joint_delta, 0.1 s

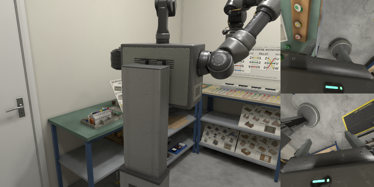R joints -29 147 60 115 -77 48 100, 418 -266 530, 0 1 -100, 90 -44 -1, 110. L joints 89 34 -113 67 -68 9 -65, 607 370 139, 0 0 -100, -17 -99 0, 70. Torso joints 897. Base. Camera -875 -439 635, 83 50 -25, 51 -86 -1

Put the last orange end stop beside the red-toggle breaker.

R497505500496501500500500 L499501499496501502497500 B501500498
